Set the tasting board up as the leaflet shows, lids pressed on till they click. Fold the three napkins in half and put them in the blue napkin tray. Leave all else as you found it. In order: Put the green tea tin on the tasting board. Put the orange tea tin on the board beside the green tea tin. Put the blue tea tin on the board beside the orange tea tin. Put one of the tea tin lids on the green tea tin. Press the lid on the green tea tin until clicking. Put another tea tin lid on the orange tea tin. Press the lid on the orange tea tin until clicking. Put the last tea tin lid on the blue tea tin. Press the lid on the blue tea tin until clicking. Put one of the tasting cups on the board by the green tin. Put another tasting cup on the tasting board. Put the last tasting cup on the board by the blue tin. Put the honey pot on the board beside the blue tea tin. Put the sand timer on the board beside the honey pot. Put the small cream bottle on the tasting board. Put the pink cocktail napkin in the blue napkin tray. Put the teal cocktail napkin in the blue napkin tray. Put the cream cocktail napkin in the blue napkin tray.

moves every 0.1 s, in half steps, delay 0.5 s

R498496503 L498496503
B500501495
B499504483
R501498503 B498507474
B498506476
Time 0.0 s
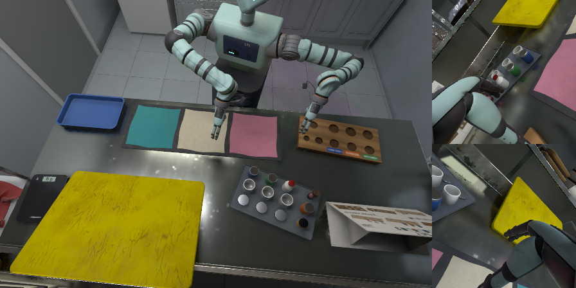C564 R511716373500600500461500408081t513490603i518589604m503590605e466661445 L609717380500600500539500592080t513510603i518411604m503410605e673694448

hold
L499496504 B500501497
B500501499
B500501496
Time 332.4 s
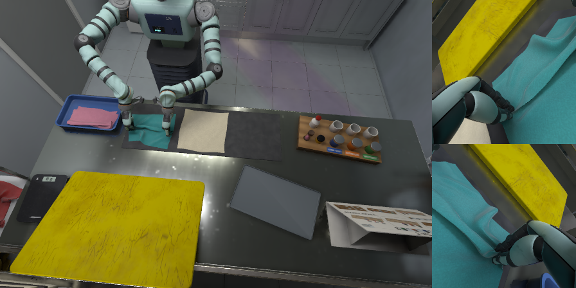C564 R397759400500600499489499401000t512533606i520540605m504542606e352687475 L444761396500600500511500599000t508457602i517463604m504438604e507721464

R501494503 L501496503
R501490503 L501490503t506490496m500502499
R501484503 L501484503
R501478503 L502478504
R501472503 L502470504m500501500
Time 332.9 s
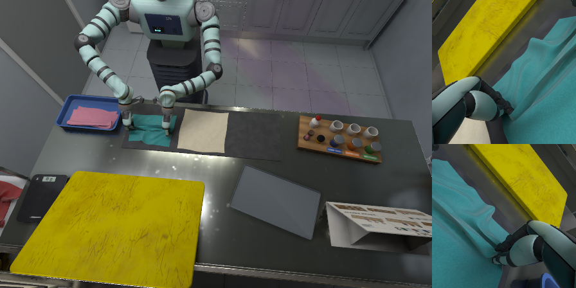C564 R397759400500600499489499401000t512533606i520540605m504542606e352687475 L444761396500600500511500599000t509451600i517466603m504438604e507721464

R501466503 L502464501
R501464503 L502462501
R501462503 L501462503
R499460502 L502462504
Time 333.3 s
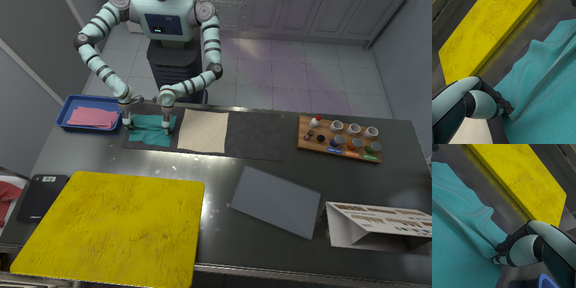C564 R397757400500600499489499401000t512533606i520540605m504542606e351685475 L444758396500600500511500599000t508451600i517465603m504439604e508720464

R498462503 L502460504
R501462503 L501460503
R501462503 L501462503
R499462504 L501462506
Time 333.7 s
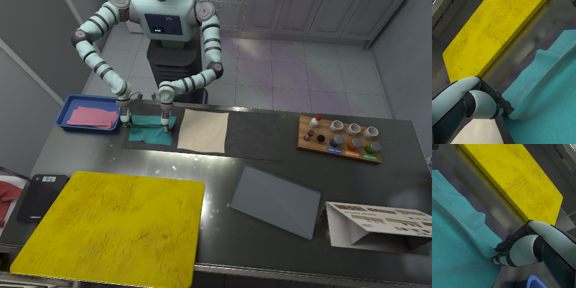C564 R397750400500600499489499401000t512533606i520540605m504542606e350681476 L444751396500600500511500599000t508451600i517465603m504439604e508717463

R499462504 L501462506
R501462506 L503462507
R501462506 L503462507
R499464504 L502462508
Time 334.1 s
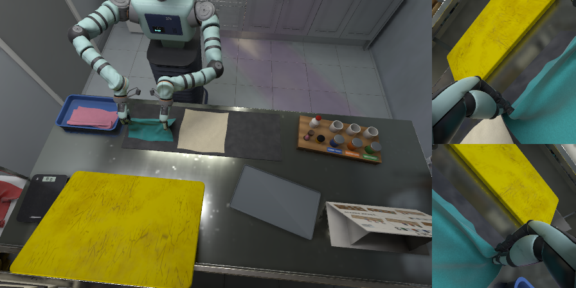C564 R396742400500600499489499401000t512533606i520540605m504542606e350676476 L444743397500600500511500599000t508451600i517465603m504439604e508714461

R498462506 L502462508
R500462507 L502462508
R502464508 L502462511
R500466507 L502464511
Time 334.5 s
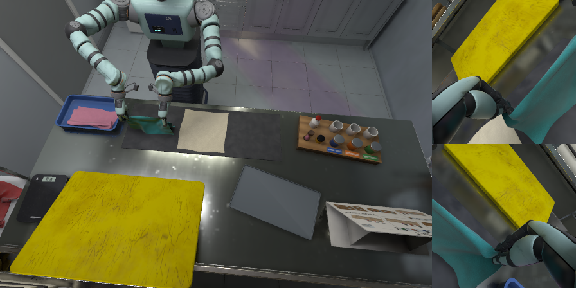C564 R397734401500600499489499401000t512533606i520540605m504542606e349672478 L445735397500600500511500599000t508451600i517465603m504439604e508710460

R498470506 L503470509
R498476506 L503476507
R501482506 L502482504
R501486503 L501488506
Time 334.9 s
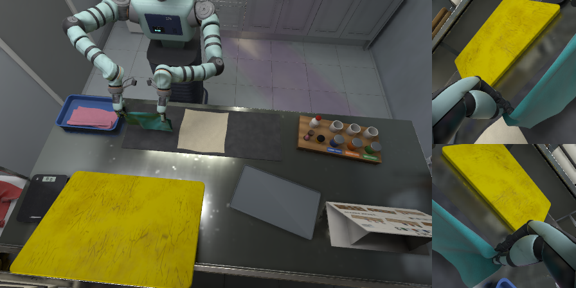C564 R397727401500600499489499401000t512533606i520540605m504542606e348668479 L445727399500600500511500599000t508451600i517465603m504439604e508707459

L501492506
hold
hold
hold
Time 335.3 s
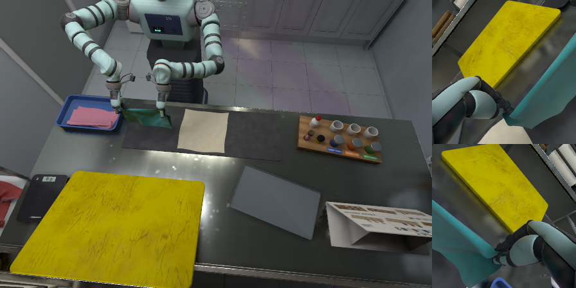C564 R396722402500600499489499401000t512533606i520540605m504542606e348665480 L445723400500600500511500599000t508451600i517465603m504439604e509704459

hold
hold
hold
R502498511 L503498509
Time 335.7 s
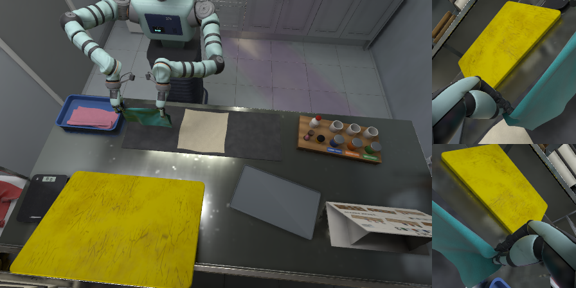C564 R396721402500600499489499401000t512533606i520540605m504542606e348665480 L445722400500600500511500599000t508451600i517465603m504439604e509704459

R503498521 L504498519
R504496529 L506498528
R504496537 L505496535
R506498545503500499500 L507498543
R507498550 L507498548
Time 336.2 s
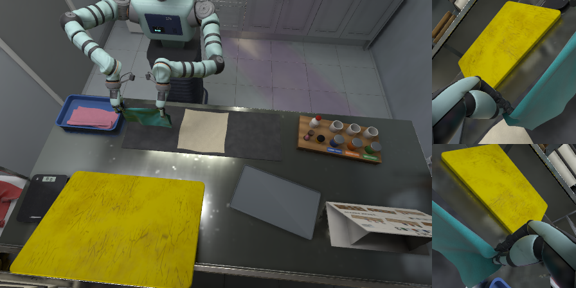C564 R397721403500600499489499401000t512533606i520540605m504542606e348664480 L445722401500600500511500599000t508451600i517465603m504439604e509704459

R508498553 L508498549500500500500
R507498555 L509498552
R508500556 L509498554
R508500553 L508498553
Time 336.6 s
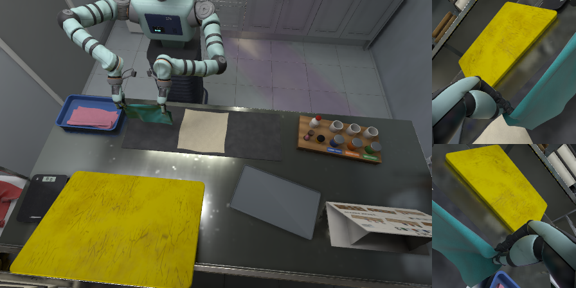C564 R398721410500600500489500401000t512533606i520540605m504542606e345662483 L446722408500600500511500599000t508451600i517465603m504439604e513705460

R508498553 L508498553
R508498553 L508498553
R508498553 L509498552
R508498553 L508498553
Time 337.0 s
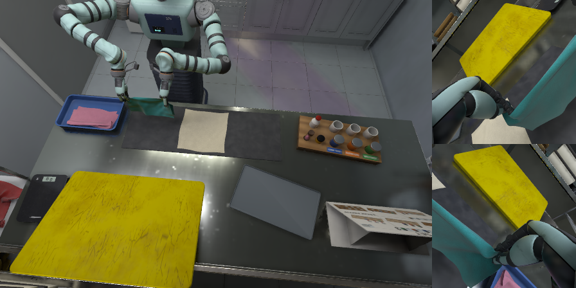C564 R399722422500600500489500401000t512533606i520540605m504542606e341660486 L448723419500600499511501599000t508451600i517465603m504439604e518705461

R508498553 L508498553500498500500
R508498553 L509498552
R508498553 L509498552
R509498552 L508498549e509488501
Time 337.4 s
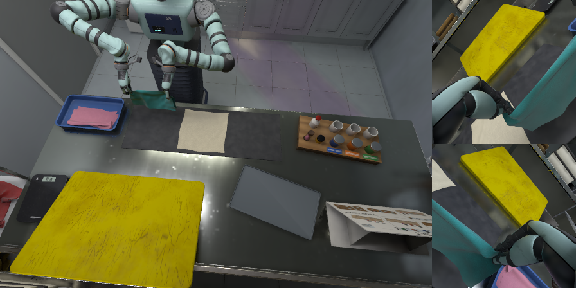C564 R401722433500600500489500401000t512533606i520540605m504542606e339658489 L449723430500600499511501599000t508451600i517465603m504439604e523703462

R507498543 L505498542
R505498535 L505498532
R504498527 L503498524
R502498518 L502498518
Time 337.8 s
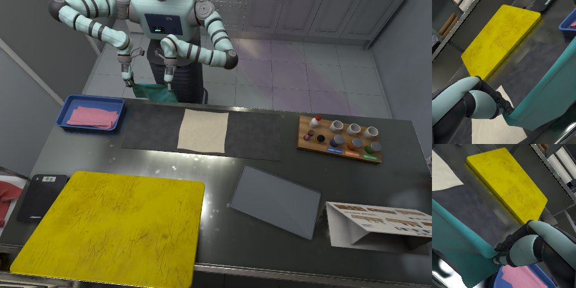C564 R403722445500600500489500401000t512533606i520541605m504542606e337656492 L451723441500600499510501599000t508451600i517465603m504439604e526698462

R501498510
L501496506
hold
hold
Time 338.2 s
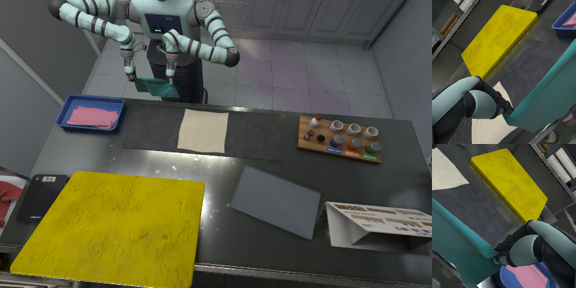C564 R404722452500600500489500401000t512533606i520540605m504542606e337655492 L452724448500600499510501599000t508451600i517465603m504439604e527695462

hold
hold
hold
B500499500
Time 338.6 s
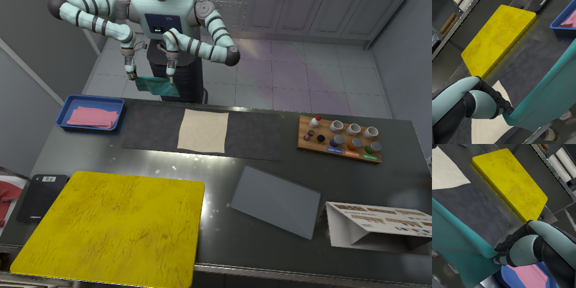C564 R404722453500600500489500401000t512533606i520540605m504542606e337654493 L452724449500600499510501599000t508451600i517465603m504439604e527694462

B500494500
B500484500
B500473500
B500463500
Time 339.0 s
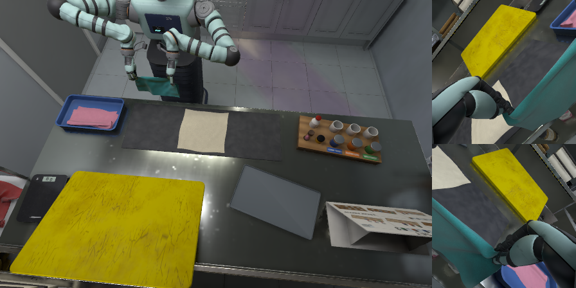C564 R404722453500600501489501401000t512533606i520540605m504542606e337654493 L452723449500600499510501599000t508451600i517465603m504439604e527694462

B500454499
B500446499
B500441500
B500437500
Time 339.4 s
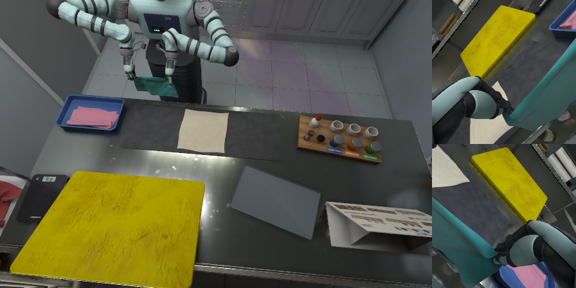C564 R399722454499600501489501401000t512533606i520540605m504542606e330654493 L448724450499600499510501599000t508451600i517465603m504439604e520694463

B499435500
B499434499
B500436499
B500439500
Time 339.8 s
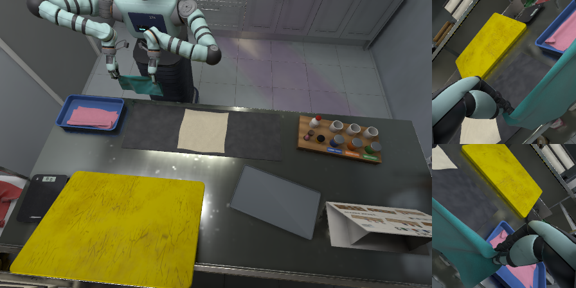C564 R375723456500600501489501401000t512533606i520540605m504542606e307654496 L423723452500600499511501599000t508451600i517465603m504439604e498694465

R502498501 B500444500
B500450499
L506498502 B500459499
B500468500
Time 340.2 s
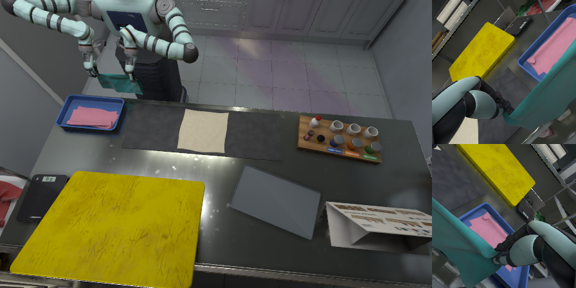C564 R346722460500600500489500401000t512533606i520540605m504542606e279654499 L394723456500600499511501599000t508451600i517465603m504439604e469694468

B500478500
B500489500
hold
hold
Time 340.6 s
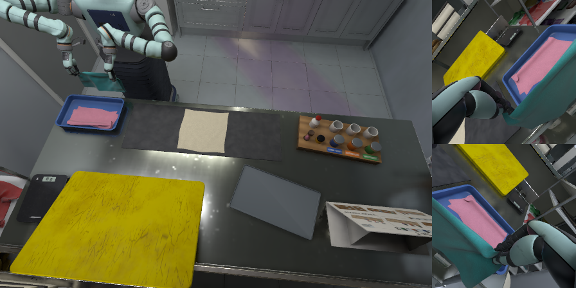C564 R323723462501600501489501401000t512533606i520540605m504542606e257654501 L371723458500600499511501599000t508451600i517465603m504439604e447695471

hold
hold
hold
hold
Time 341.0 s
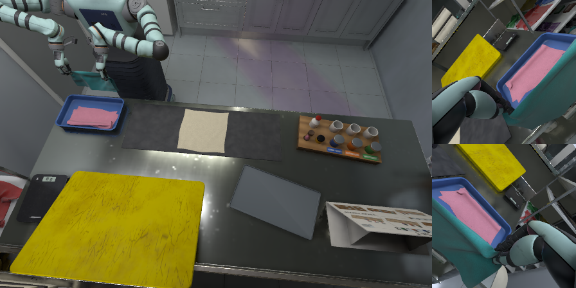C564 R317723463500600501489501401000t512533606i520540605m504542606e251654502 L365724459500600499511501599000t508451600i517465603m504439604e441695471

hold
hold
hold
hold
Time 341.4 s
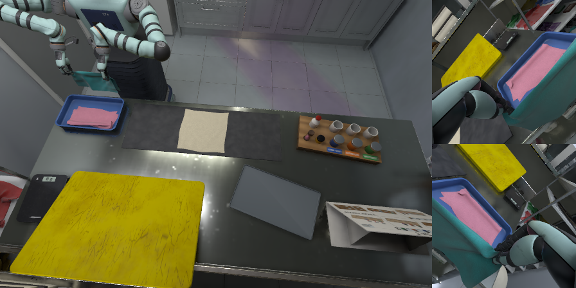C564 R318722463500600501489501401000t512533606i520540605m504542606e251654502 L366724458500600499511501599000t508451600i517465603m504439604e441694471

hold
hold
R501502503 L501502503
R501506503 L501506503
